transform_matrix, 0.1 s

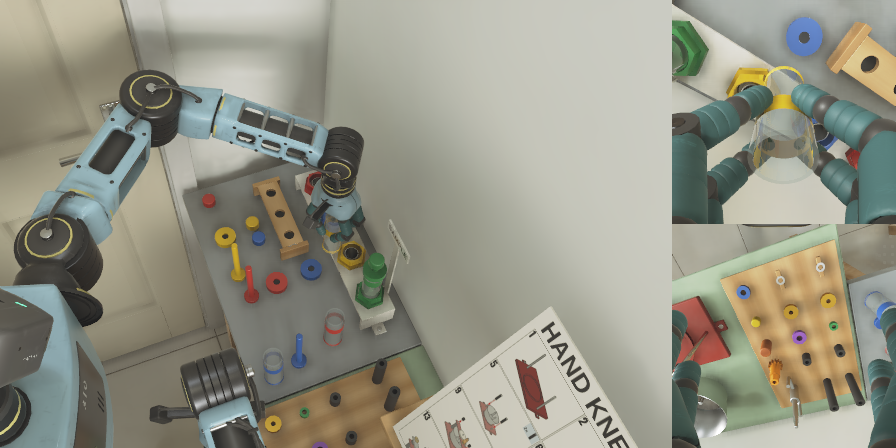R 285 29 282, 0 0 -100, 0 100 0, 112, tips 19 -66 131, 19 66 131, -19 66 131, -19 -66 131. L 471 435 160, -1 -1 -100, -76 65 0, 10, tips 20 12 131, 19 -14 130, -19 -14 131, -19 14 130. Base. Camera 359 -248 1308, 9 51 -85, 100 -8 5
right matrix: -1.000 0.000 -0.002 0.285 0.000 1.000 -0.002 0.029 0.002 -0.002 -1.000 0.282; gripper: 0.112; thumb: 0.019 -0.066 0.131; index: 0.019 0.066 0.131; middle: -0.019 0.066 0.131; ring: -0.019 -0.066 0.131
left matrix: -0.648 -0.761 -0.008 0.471 -0.761 0.649 -0.010 0.435 0.012 0.000 -1.000 0.160; gripper: 0.010; thumb: 0.020 0.012 0.131; index: 0.019 -0.014 0.130; middle: -0.019 -0.014 0.131; ring: -0.019 0.014 0.130
base: 0.000 0.000 0.000

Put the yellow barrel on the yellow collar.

right matrix: -1.000 0.000 -0.002 0.284 0.000 1.000 -0.001 0.029 0.002 -0.001 -1.000 0.282
left matrix: -0.593 -0.805 0.006 0.505 -0.805 0.593 0.003 0.430 -0.006 -0.003 -1.000 0.153; gripper: 0.000; thumb: 0.019 0.003 0.127; index: 0.019 -0.003 0.126; middle: -0.019 0.000 0.125; ring: -0.019 0.002 0.125
